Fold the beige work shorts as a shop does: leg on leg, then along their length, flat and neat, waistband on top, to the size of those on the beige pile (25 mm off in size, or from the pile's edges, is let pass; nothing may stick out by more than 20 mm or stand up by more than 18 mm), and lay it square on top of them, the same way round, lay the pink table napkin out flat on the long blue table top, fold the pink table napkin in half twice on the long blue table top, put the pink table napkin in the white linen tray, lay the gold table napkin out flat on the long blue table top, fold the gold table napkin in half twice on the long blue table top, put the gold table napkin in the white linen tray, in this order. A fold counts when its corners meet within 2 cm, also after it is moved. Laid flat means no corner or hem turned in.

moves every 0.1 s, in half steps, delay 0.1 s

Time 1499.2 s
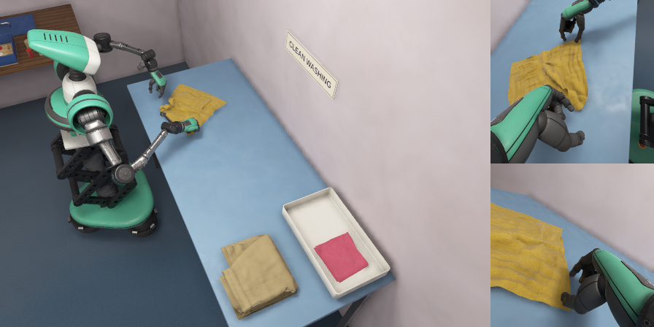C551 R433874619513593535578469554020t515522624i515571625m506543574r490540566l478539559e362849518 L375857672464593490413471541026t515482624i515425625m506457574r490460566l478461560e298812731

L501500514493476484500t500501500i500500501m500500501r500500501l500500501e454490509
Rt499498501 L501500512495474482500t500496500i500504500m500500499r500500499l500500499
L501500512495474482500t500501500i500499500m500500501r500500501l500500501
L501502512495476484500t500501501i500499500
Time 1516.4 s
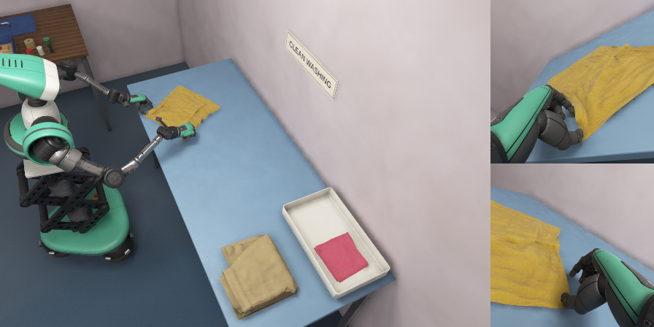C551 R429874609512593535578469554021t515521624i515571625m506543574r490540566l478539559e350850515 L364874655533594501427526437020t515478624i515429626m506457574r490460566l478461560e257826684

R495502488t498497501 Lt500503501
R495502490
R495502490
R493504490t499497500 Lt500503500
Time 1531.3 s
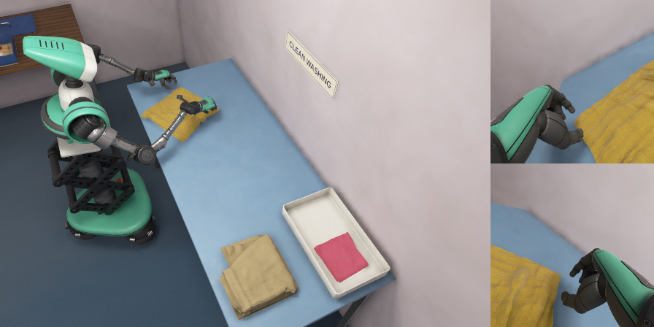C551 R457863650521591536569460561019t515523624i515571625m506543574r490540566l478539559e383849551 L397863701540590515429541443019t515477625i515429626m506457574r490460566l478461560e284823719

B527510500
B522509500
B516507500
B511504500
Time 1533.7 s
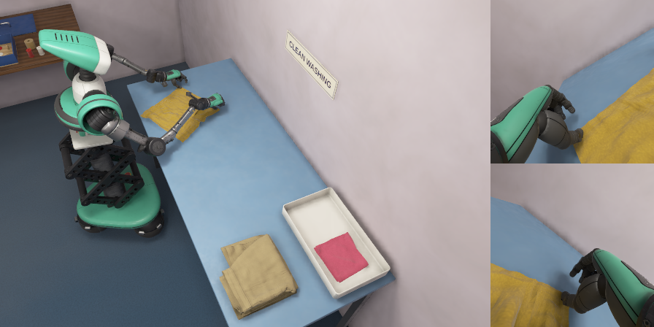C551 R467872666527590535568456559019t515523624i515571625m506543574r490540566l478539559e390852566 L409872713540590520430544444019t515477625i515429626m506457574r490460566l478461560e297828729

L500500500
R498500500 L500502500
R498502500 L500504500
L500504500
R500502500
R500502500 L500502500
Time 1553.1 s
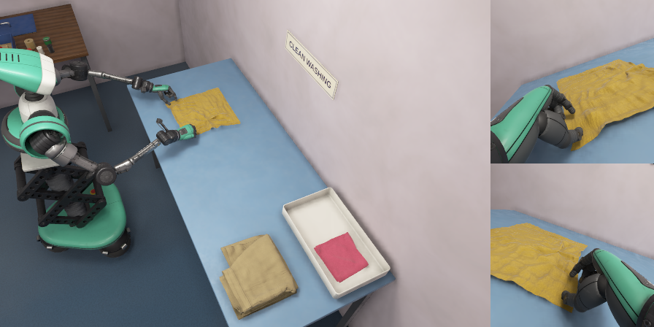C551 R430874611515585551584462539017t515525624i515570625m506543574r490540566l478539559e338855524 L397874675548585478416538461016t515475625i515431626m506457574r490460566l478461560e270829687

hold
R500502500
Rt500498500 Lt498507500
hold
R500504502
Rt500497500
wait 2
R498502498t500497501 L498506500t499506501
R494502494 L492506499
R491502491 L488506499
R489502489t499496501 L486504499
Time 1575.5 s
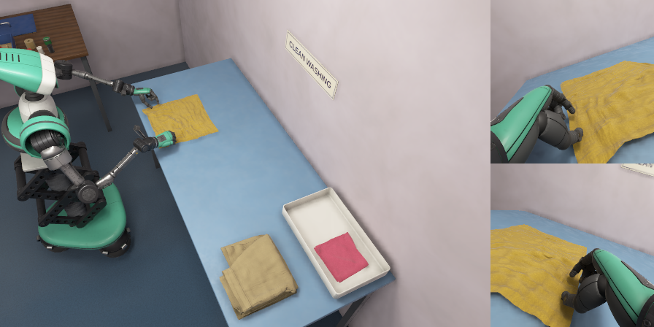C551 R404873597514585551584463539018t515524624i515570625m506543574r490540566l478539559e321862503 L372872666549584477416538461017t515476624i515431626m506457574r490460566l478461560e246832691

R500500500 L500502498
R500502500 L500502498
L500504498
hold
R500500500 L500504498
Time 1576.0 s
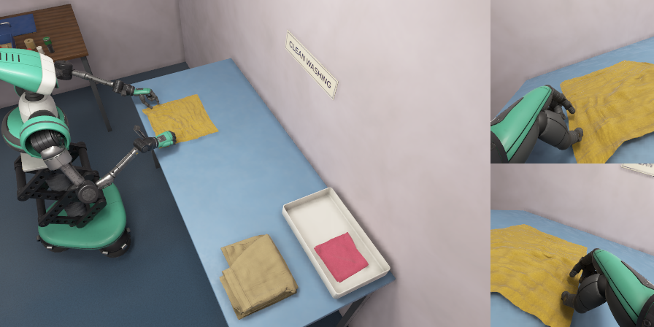C551 R404873597514585551584463539018t515524624i515570625m506543574r490540566l478539559e320862503 L372873666549584477416538460017t515476624i515431626m506457574r490460566l478461560e246832691

R498502500
L500504498
hold
L500502500
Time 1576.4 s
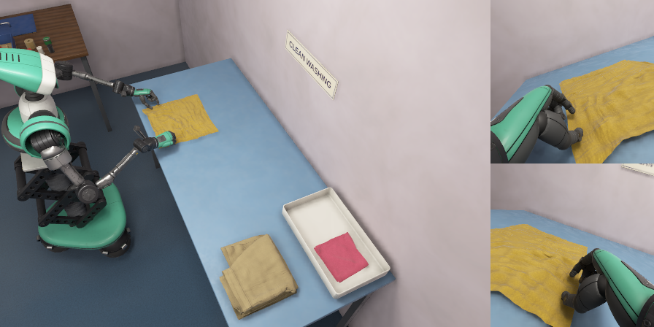C551 R404873597514585551584463539018t515524624i515570625m506543574r490540566l478539559e320862503 L372874666549584477416538460017t515476624i515431626m506457574r490460566l478461560e247832691

hold
Lt500501501
hold
hold
R500500502 L502502498
R500502502 L502504498t499502500
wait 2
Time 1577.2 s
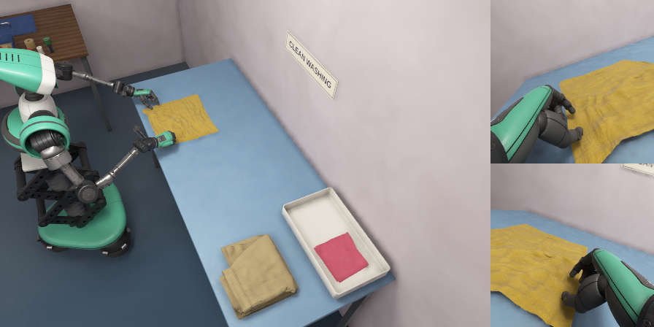C551 R404873597514585551584463539018t515524624i515570625m506543574r490540566l478539559e320863503 L372874665549584477416538461016t515474624i515431626m506457574r490460566l478461560e247833691

hold
R500502500 Lt499503501
hold
Lt499504501
hold
R500502502 Lt499504500
hold
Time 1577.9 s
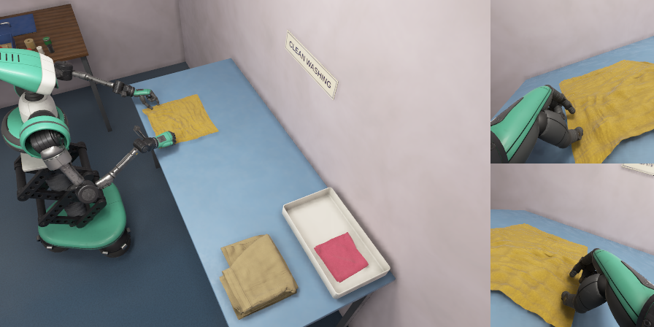C551 R404874597514585551584463539018t515524624i515570625m506543574r490540566l478539559e320863503 L372874665549584477416538461016t515475625i515431626m506457574r490460566l478461560e247833691

Lt499505500
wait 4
R500502500
L500506500
Rt501500501 Lt499505501
hold
hold
Lt498506501
Rt500498500
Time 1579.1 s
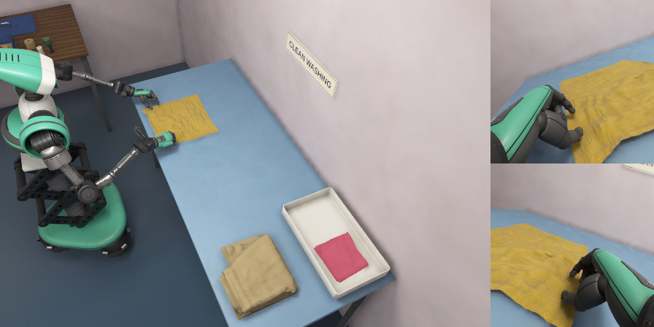C551 R403874597514585551584463540016t516526625i515570625m506543574r490540566l478539559e320863503 L372874665549584477416538461016t515475624i515431626m506457574r490460566l478461560e247833691

R498502500 L496506498
R494502496 L492504497
R490500495t499497500 L488504495t498507501
R488500493t499496501 L486504495
R486500493t499496501 L486504495t498508501
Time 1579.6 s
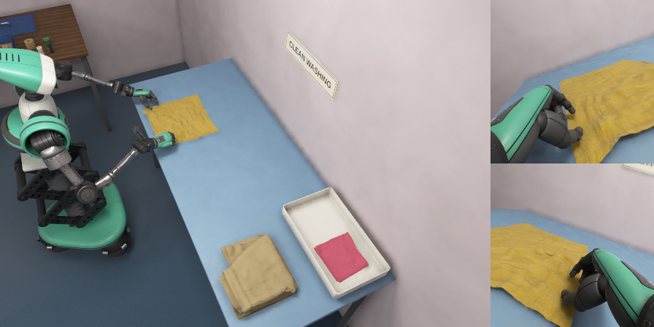C551 R402874597514585551584463539016t516526624i515570625m506543574r490540566l478539559e319863502 L371874665549584477416538460016t515474624i515431626m506457574r490460566l478461560e246833691

R486502493 L486504495
R488502493t498496500 L486506495
R488502493t498496500 L486506495t498508501
R488502493t498495500 L484506495
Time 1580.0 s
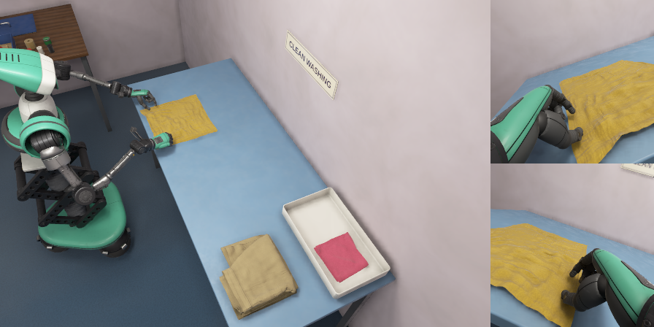C551 R400874595514585551584463539016t516526625i515570625m506543574r490540566l478539559e317863500 L368874664549584477416538460016t515475624i515431626m506457574r490460566l478461560e243832691

R488502493 L484504493
R488502493t499495501 L486504495
R488502493 L486506495t498508501
R488502493t498494501 L486506495t498508501
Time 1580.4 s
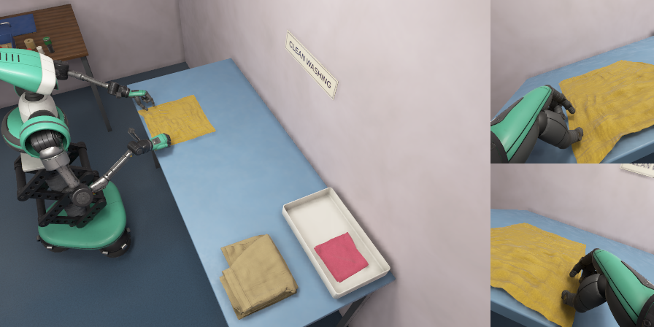C551 R397874593514585551584463539016t515526624i515570625m506543574r490540566l478539559e314863498 L365874663549584477416538460017t515475625i515431626m506457574r490460566l478461560e241832691

R486502493 L486506495
R486502493 L486506495
R488502493 L484506495
R488502493t499494500 L484504495
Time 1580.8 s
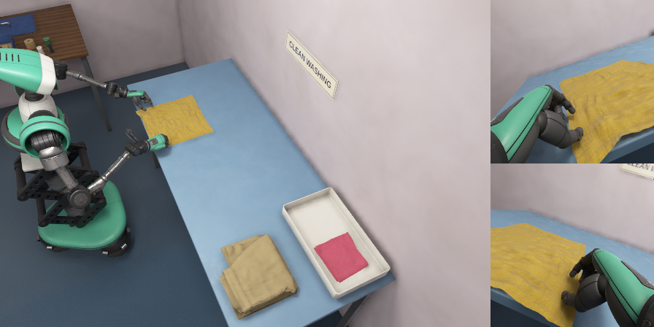C551 R394874592514585551584463539017t515525624i515570625m506543574r490540566l478539559e312863496 L363874662549584477416538460017t515475625i515431626m506457574r490460566l478461560e239831691

R488502493 L486504495t497509501
R490502495 L488506495
Lt497508500
hold
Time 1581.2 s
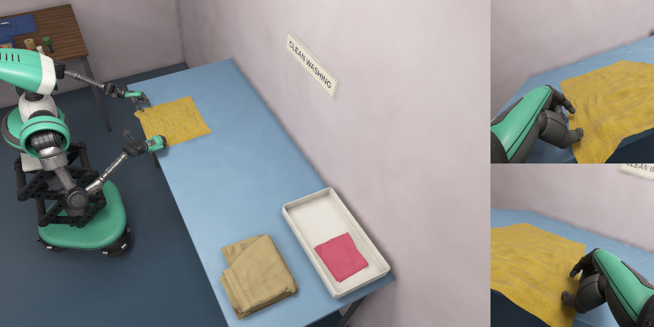C551 R392874590514585551584463539018t515524624i515570625m506543574r490540566l478539559e310863495 L360874661549584477416538460017t515476625i515431626m506457574r490460566l478461560e236830691

hold
Rt499496501
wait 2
R500498502 L498500500502500500500
R500490500502500498500 L498494500t497508501
R496480498504502494500 L496484498504502498500
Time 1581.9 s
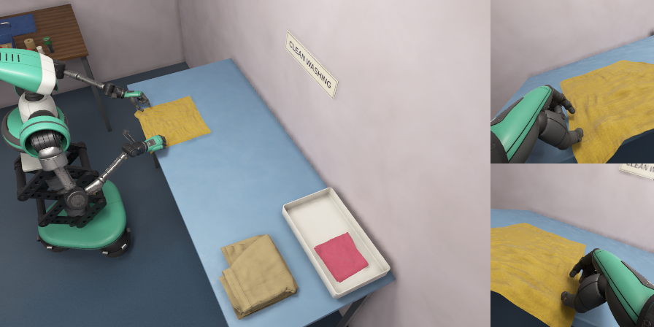C551 R391874590514585551584463539018t515523624i515570625m506543574r490540566l478539559e310863494 L360874661549584477416538460018t515476624i515431626m506457574r490460566l478461560e236830691

R492472497505502492500i500502500 L492476495506502494500t498506500i499498499
R479476489505500488500t500501500 L479476489507500488500t501499500
R469482480507500484500 L465484484507500486500t502496500i500497500
R462490474507500484500i500502500 L455490483507500486500
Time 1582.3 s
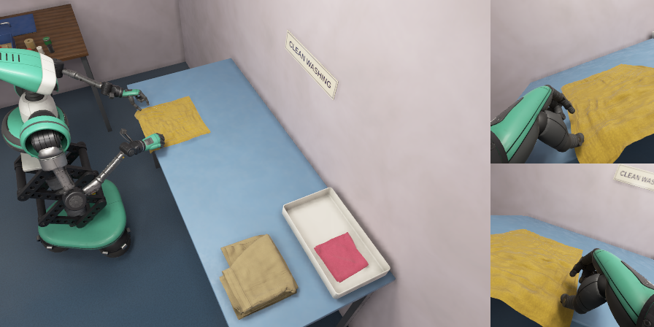C551 R390870590518583553583458538023t514520625i515571625m506543574r490540566l478539559e307863493 L358870660551583479417542462026t512484625i515430625m506457574r490460566l478461560e233829692

R462492472507500488500t501501500i500501500 L453492481507500486500t501499499i500497500
R460496473507500488500t501498500i500503500 L455494481507500486500
R460498473507500486500t501500500i500501500 L455496481507500486500t501500500i500499500
R462502474507500482500t500496500i500503500 L457502483507502484500t501502500i500497500e466486494
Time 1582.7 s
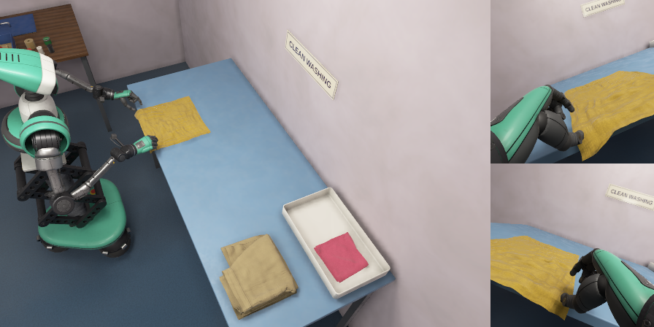C551 R382867584527577558577446535023t515521625i515573626m506543574r490540566l478539559e295861486 L348868657561578484423553465024t514481624i515426625m506456574r490460566l478461560e224827690

R463508478511500479500t500499500i500500499 L459508483511502477500e467496490
R465518480512500475500t500496500i500503500 L461518484512500473500t500503500i500497500
R467526482512500473500t500499499i500501500 L463526486512500473500
R473532484512500473500t500496499i500504500 L471530490512500473500t500503500i500497500
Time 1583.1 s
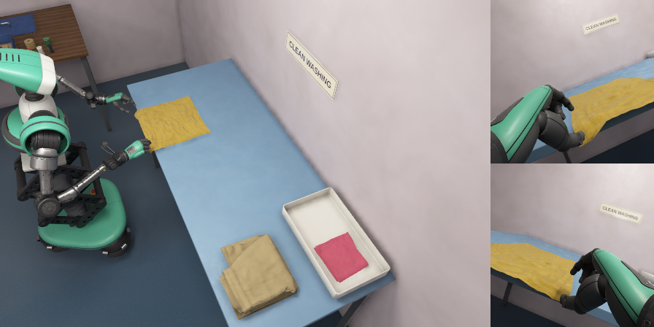C551 R374868579538568563567433531026t515518625i515575625m506543574r490540566l478539559e281858482 L340869653572568489432567469028t515483624i515423625m506456574r490460566l478461560e217826688

R479534489512500473500i500503500 L479532491514502473500i500498500
R488534495512500473500 L488534493514502473500
R496534500514500473500 L496536496512500473500
R502532504512500475500 L504534500512500473500
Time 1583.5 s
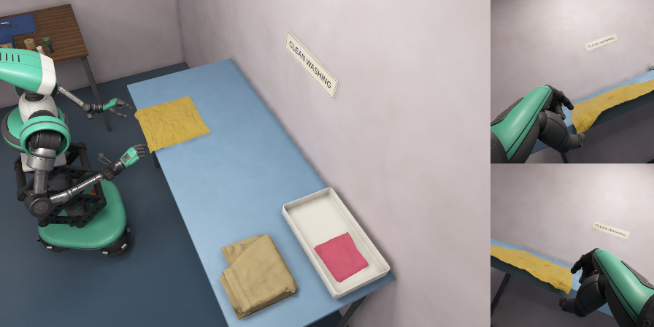C551 R370875577551553568553419524032t515515624i515579625m506543574r490540566l478539559e273856482 L335875652584554495447581476031t515485624i515421625m506456574r490460566l478461560e213834682

R506530506511500477500 L508530501511502477500
R508522507509500483500 L510522501509502483500
R510516507505500488500 L510514501505500488500
L508508501504500494500
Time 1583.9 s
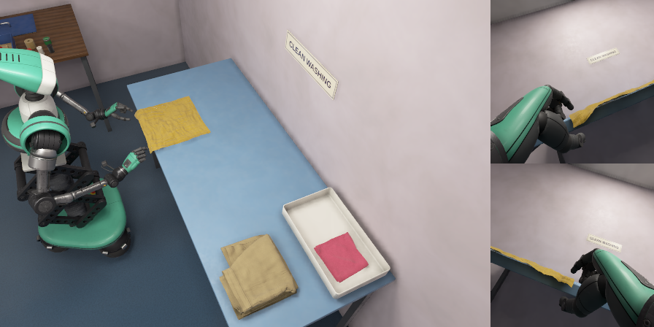C551 R371880578558538572539409517032t515514624i515579625m506543574r490540566l478539559e275860487 L337881652592539498461590483031t515485624i515421625m506456574r490460566l478461560e216843677

R502502502502500498500
hold
R500500500500500500500
hold
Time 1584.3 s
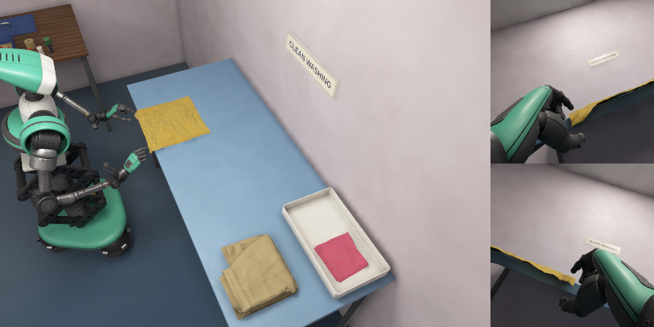C551 R372881579559536572536408516032t515514624i515579625m506543574r490540566l478539559e276861488 L338882652593537498463592484031t515485624i515421625m506456574r490460566l478461560e217845676

R502500500 L502498502
R506498502 L504498502500500498500
R510498505 L510498503
R512500507 L514500503
R515502509 L516500505
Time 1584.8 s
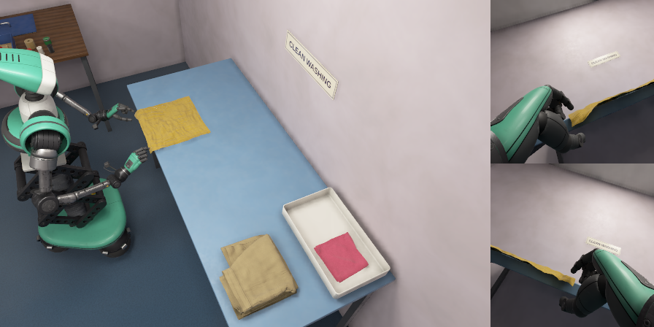C551 R373881579559536572536408516032t515514624i515579625m506543574r490540566l478539559e278862488 L339881653593536498464592484031t515485624i515421625m506456574r490460566l478461560e218845676

R517500511 L518500507
R519498513500500498500 L520498507500500498500
R519498513 L520498507
R519500511 L520498507
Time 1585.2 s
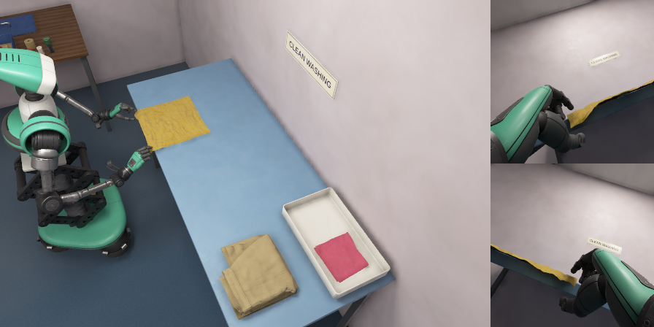C551 R377881582559535572535408516032t515514624i515579625m506543574r490540566l478539559e281863490 L343881654593535498465592484031t515485624i515421625m506456574r490460566l478461560e220847676

R519498511 L520496507500500498500
R517496511 L520496507
R517494509500500498500 L518494507
R512490505 L512488505
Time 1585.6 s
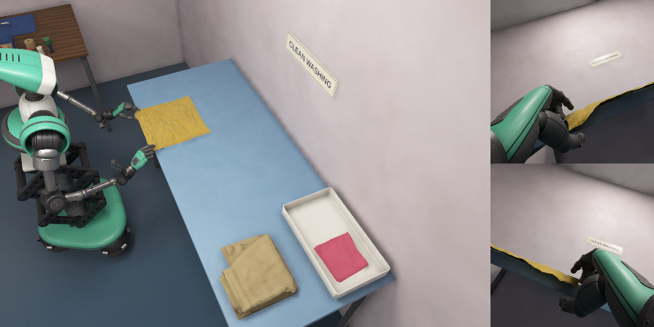C551 R381881584560535572535408516032t515514624i515579625m506543574r490540566l478539559e284865493 L347881655594534498466593484031t515485624i515421625m506456574r490460566l478461560e223849675

R506482504 L506482504
R502478502 L502478502
R500478500 L500478500
R500480498 L500480500
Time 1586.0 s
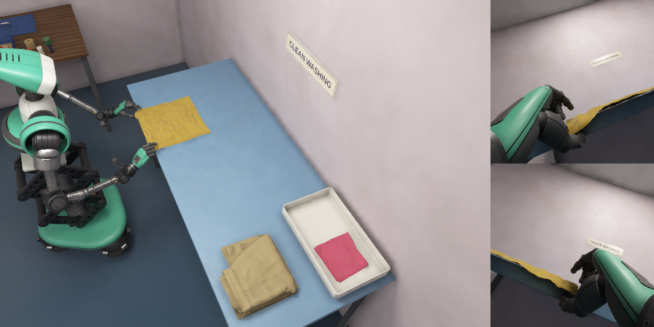C551 R383878585560535572534407516032t515514624i515579625m506543574r490540566l478539559e285865493 L349877656594534498466593484032t515486624i515421625m506456574r490460566l478461560e223849676

R500482498 L500480500500498498500
R500486500 L498484500
R500490500 L500488500
R498494500 L500496500
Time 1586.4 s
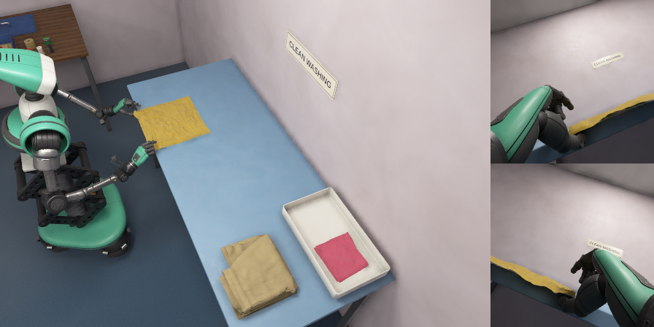C551 R383874585560535572534407516032t515514624i515579625m506543574r490540566l478539559e285865492 L349873656594534499466593484033t515487624i515421625m506456574r490460566l478461560e222847677

hold
R500498500
hold
Lt500499500
hold
Lt500498500
hold
Lt499498500
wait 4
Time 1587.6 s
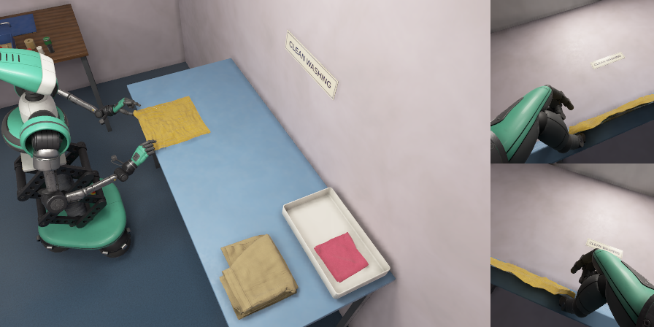C551 R383873585560535572534407516032t515514624i515579625m506543574r490540566l478539559e285865492 L349873656594534499466593484032t515485624i515421625m506456574r490460566l478461560e222847677

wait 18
Lt499498499
hold
hold
Lt499498500
hold
hold
R498502500t500502500i500498500 L500502500t500497500i500501500
R498504498t500505500i500496500r500500499 L498504500t500495500i500504500
R496506498t501516498i501485498m500500498r500500498l501500499 L498504498t501485498i501515498m500500498r500500498l501500498
Rt500504500i500496500m500500501r500499500l501500500 L498504498t501479496i502521496m500500497r500500497
R496504500t500502500i500497500m500500501r500500501 L498504498t502470492i503528492m500500497r500500497l501500497
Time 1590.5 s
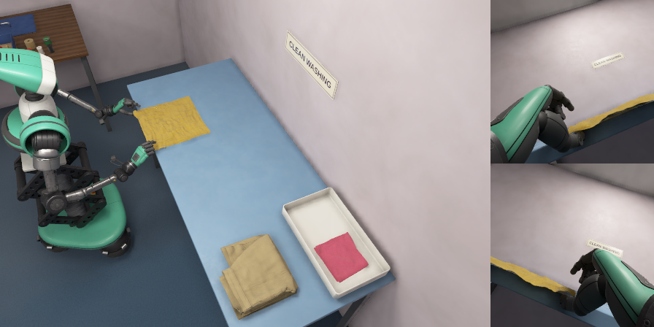C551 R382874585560535572534407516028t515518624i515576625m506543574r490540566l478539559e285865492 L349874656594534499466593484027t515483624i515424625m506456574r490460566l478461560e222847677

R498504498t500501500i500497500m500500501r500500501 L498504500m500500497r500500497l501500497
R498506498t501514497i502485496m500500498r500501498l500500498 L500504500t500484496i501510497m500500497r500500497
R498506498t500499501i500500501m500501500r499500500l500500501 L498506498t500493499i501504500m500500497r500500497l501500498
R496504500t500500501i499500501r500500501l500500501 L498504498m500500497r500500497l500500498
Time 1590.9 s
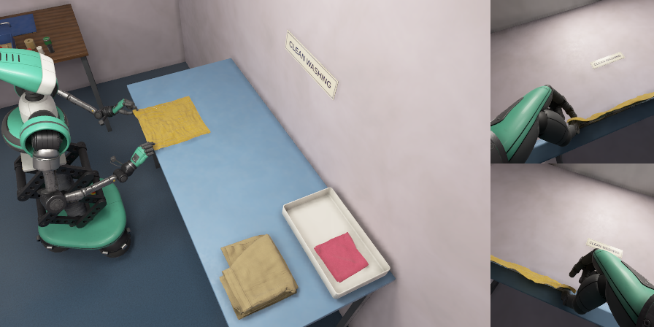C551 R382875584560535572534407516013t516526623i516566624m506543573r490540566l479539559e284865492 L348875656594534499466593484000t517461620i517447620m507456569r490460562l479461556e222848676

R496504498t499498502i498502502r500500501 L496504498t500493498i501506499m500500497l500500498
R498504498t499503500i499496500m500500501 L496504498m500500497r500499497l500500498
R498504498t500504500i500495500 L498504498t500490497i501509497m500500497l500499498
R498504500t500505500i500495500 L498504498t501487496i502511496
